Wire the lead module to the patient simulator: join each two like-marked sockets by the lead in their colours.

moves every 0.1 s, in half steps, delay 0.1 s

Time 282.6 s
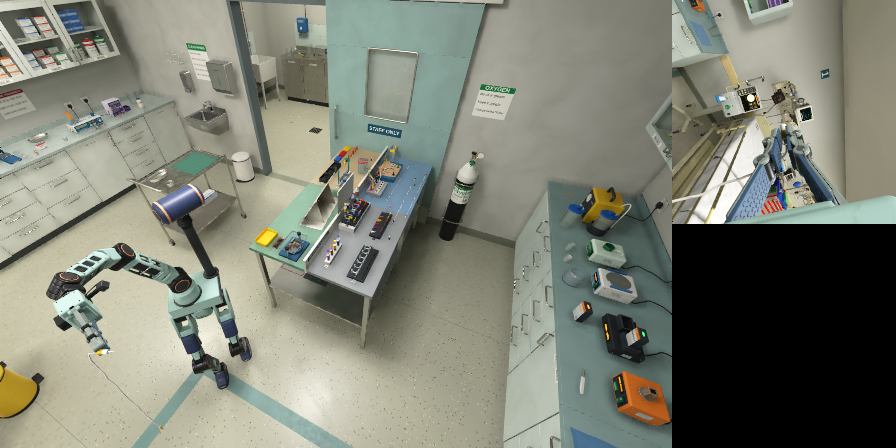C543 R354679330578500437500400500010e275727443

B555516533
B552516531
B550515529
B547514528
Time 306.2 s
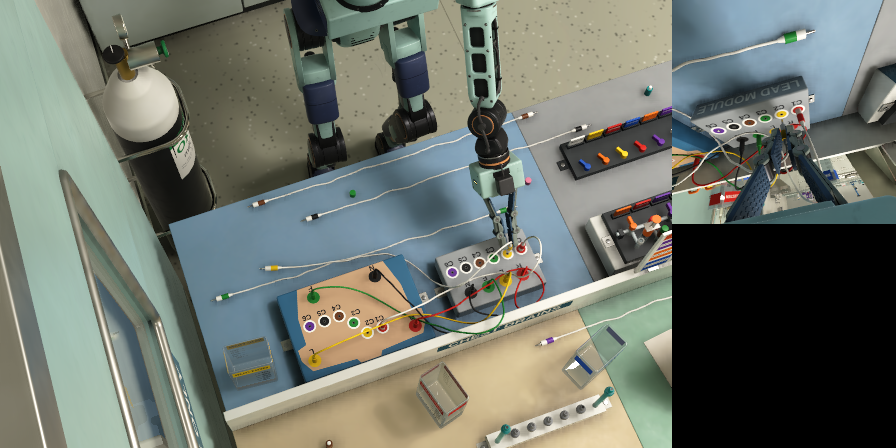C566 R577969446521577439595500532010e547850545

hold
R501506502500500503500
R501510502499500506500
R503512500
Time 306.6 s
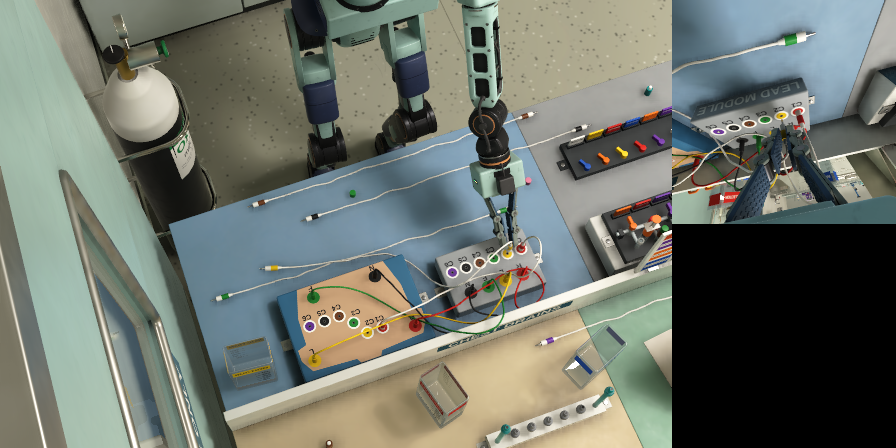C566 R577970447520577439595501532010e547850546

R503512500
R500512500
R500510500
R500508500
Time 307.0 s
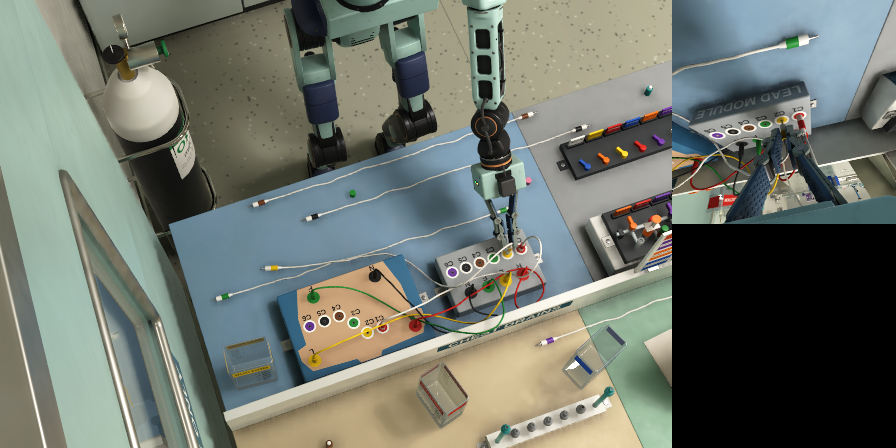C566 R578972446519577439595502532010e551852546

hold
hold
R500512500
R500522500
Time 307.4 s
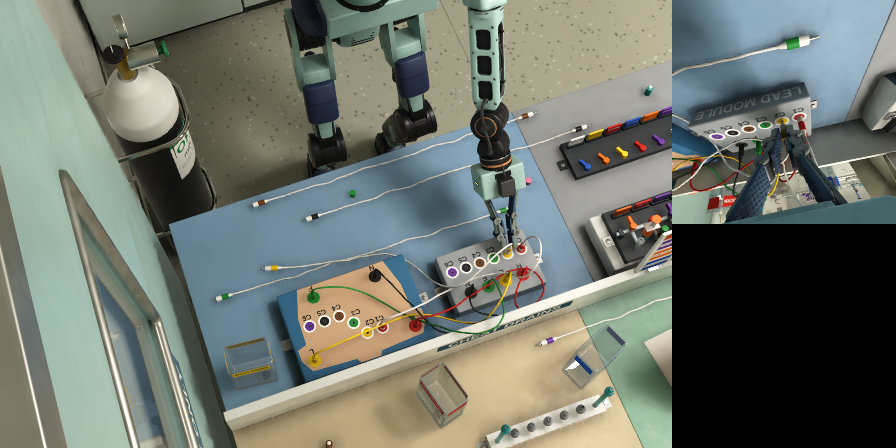C566 R578972446519577439595502532010e551853546

R500532500
R500538500
R500532500
hold
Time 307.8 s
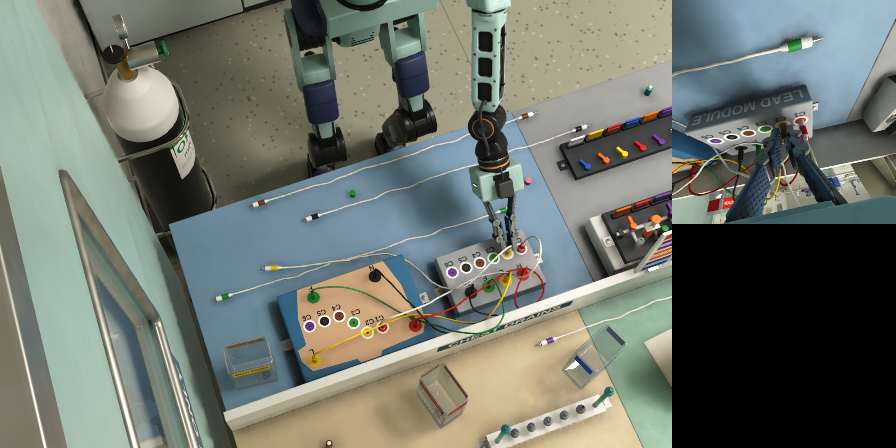C566 R578975446520575437595502532010e555856546

R501520502
R500508500
R500502500
R498496501
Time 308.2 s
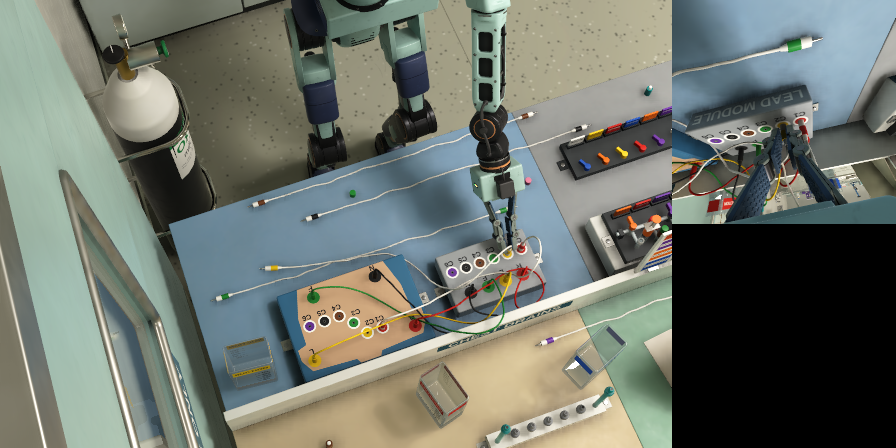C566 R578975446519576438595502532010e554855546

R498494501
hold
hold
R501494502500500500510
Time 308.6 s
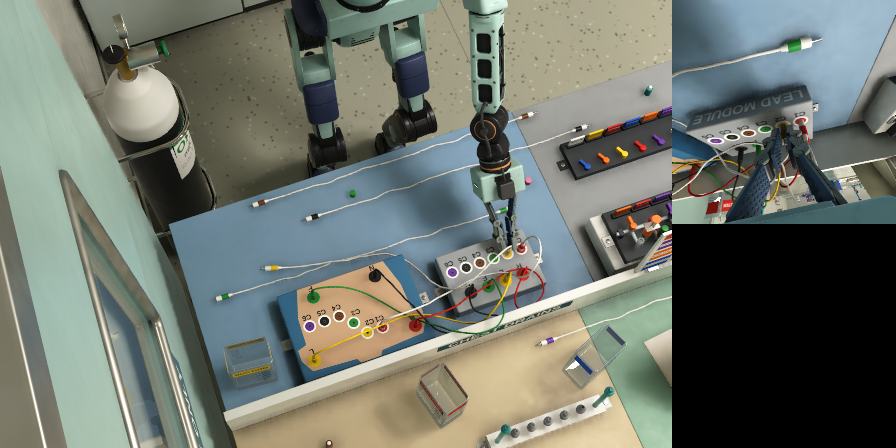C566 R578975446519577439595502532010e552854545

R501494502500500500509
hold
R498500501
hold
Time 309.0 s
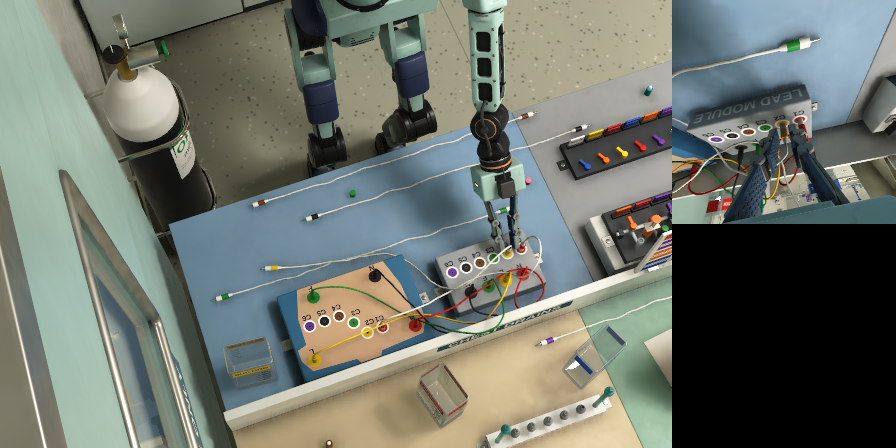C566 R578974447519577439595502532019e551853545

hold
hold
R500494503
R498488507
R494476515503498503500
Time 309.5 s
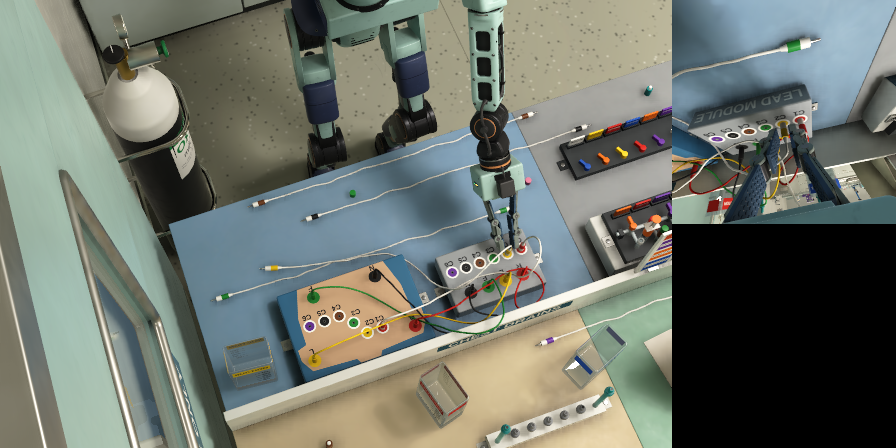C566 R577973447519577439595502532019e551852546

R489468522505494506509
R477462522507492512500
R465462521512488518500
R449470514515484521500
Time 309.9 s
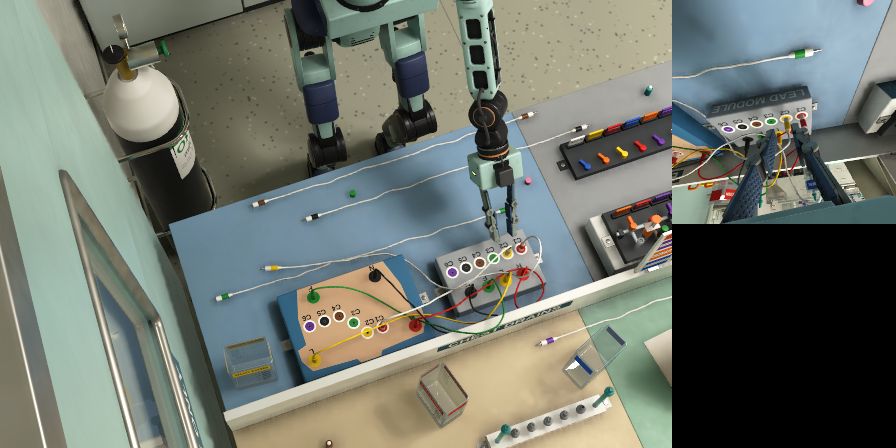C566 R574966451516581444593507537028e543846547

R431478505518482524500
R421492498519480526500
R411500493522480526500
R409508490522482526500
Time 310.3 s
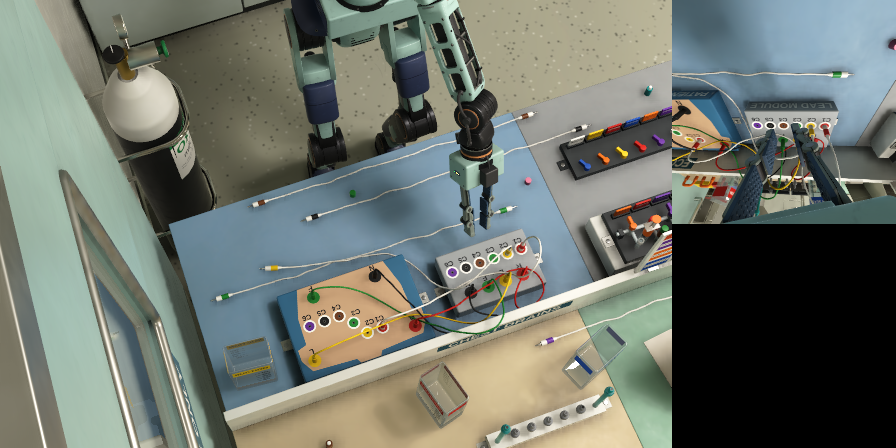C566 R556962452505591458583520553028e517842538

R406508489519482526500
R409508490519480526500
R409506490519480526500
R406506489520480528500
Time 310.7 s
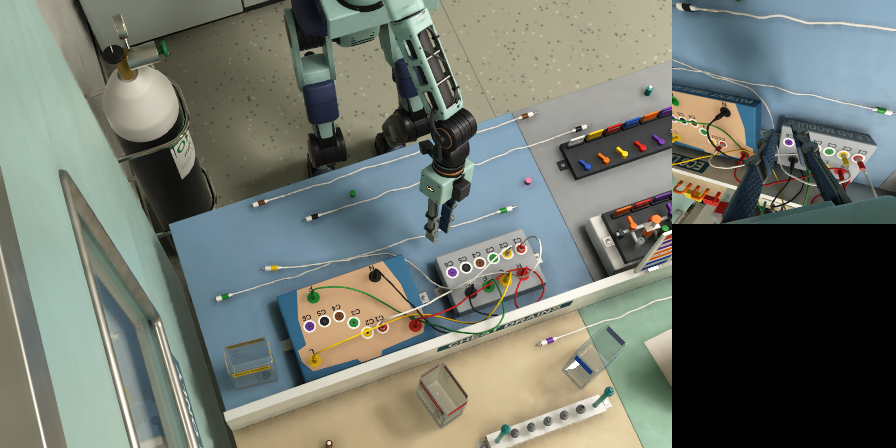C566 R536964450492596472569526568028e508845533

R406506489519480529500
R409506490517482527500
R409504490517482527500
R407504488517480527500
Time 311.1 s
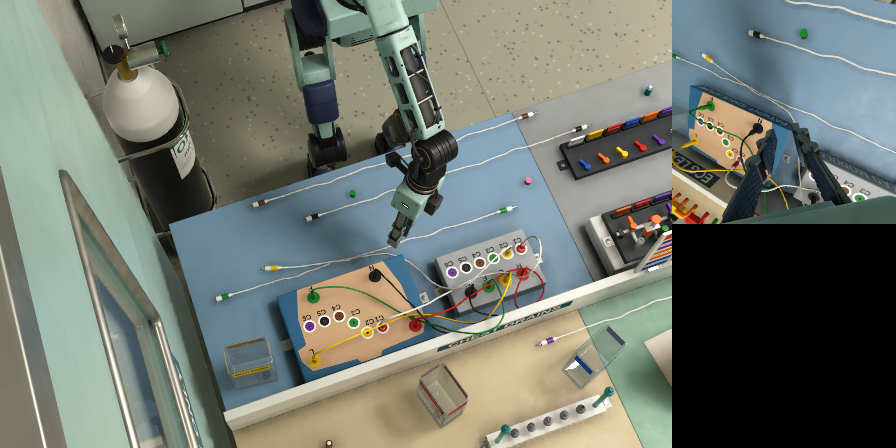C566 R515965447476596483552528581028e504850528

R409506490519480529500
R409504490519482529500
R409504490517482527500e487530477
R409504490517482527500
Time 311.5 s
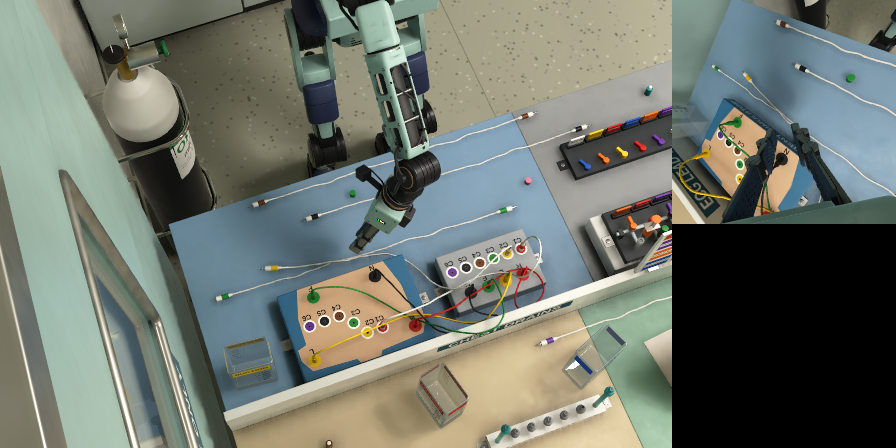C566 R495966445459591491534525591028e501856523

R407504488517482527500
R407504488519480526500
R407504491519480526500
R410506488517480527500
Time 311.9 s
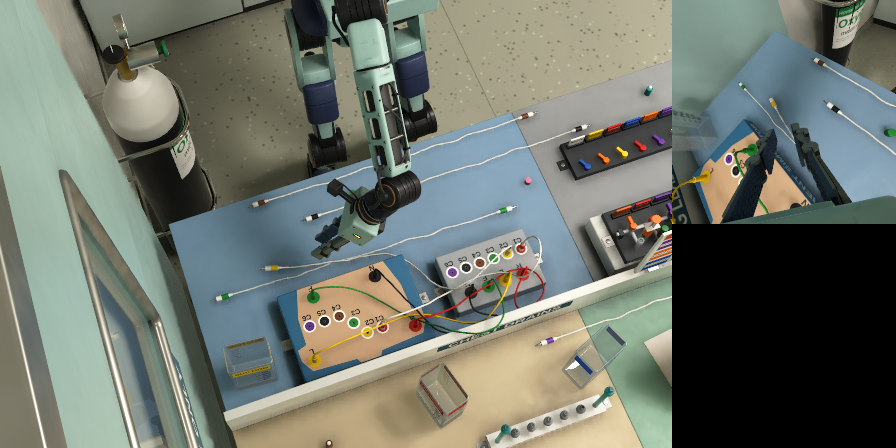C566 R477967442445583496518517597028e500862519

R416508489517482527500
R427518490517482527500
R442526493515484524500
R459530495511486520500
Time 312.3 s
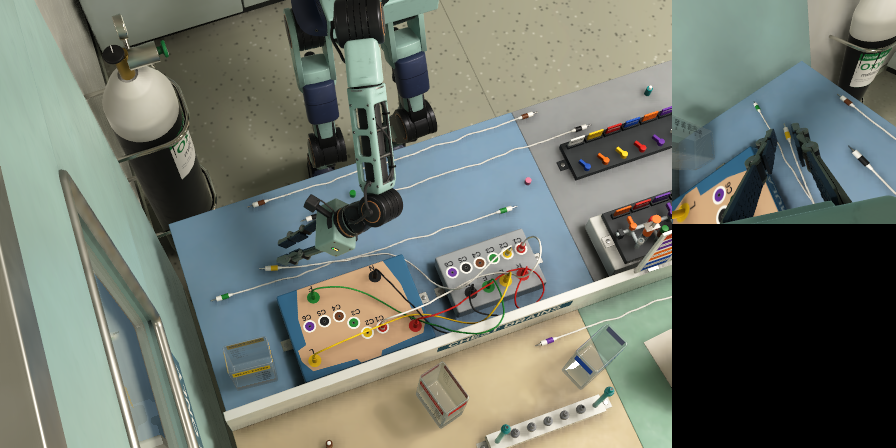C566 R458970440428570497501505600028e500871514

R476530496509490514500
R489524499505494509500
R497518500
hold
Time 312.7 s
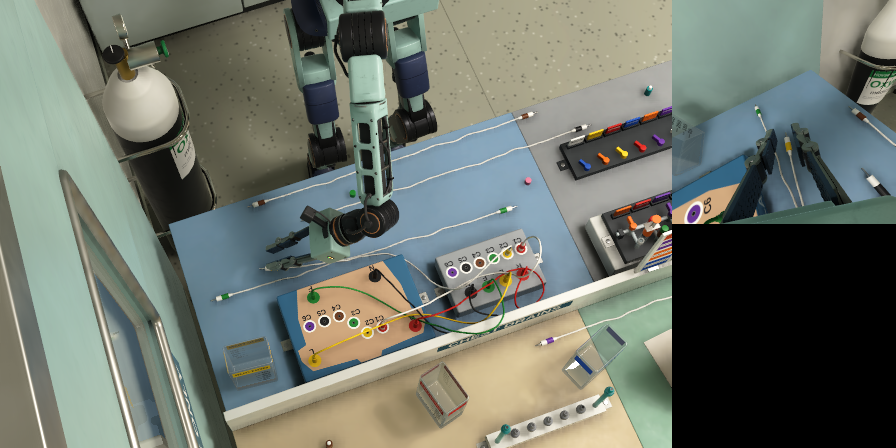C566 R455975439424564496495500600028e501876511

R500502500500498500500
hold
R500500500500500500500
R500502500500500500490
R503510500
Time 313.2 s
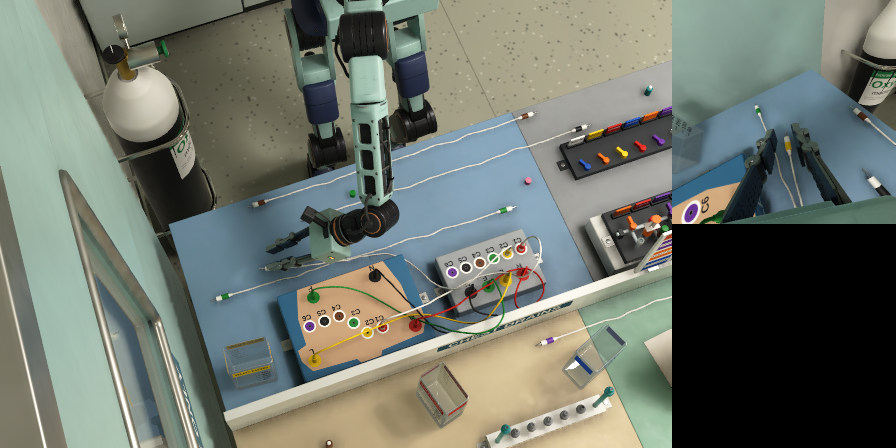C566 R455976439424564496495500600028e501877511

R504520499
R503532497500502500500
R503538497
R503538497e497528490
